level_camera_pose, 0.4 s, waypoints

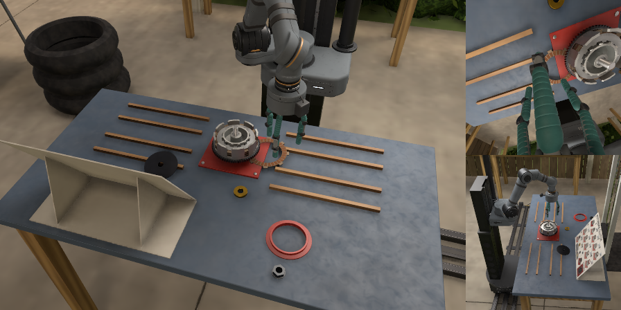R 124 794 850, -1 100 0, -99 -1 -12, 87. Base. Camera 893, -1 70 71, 100 2 0
R531699462499600500401499488087 B500500500

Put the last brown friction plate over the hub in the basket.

R531711462500600500401500487040
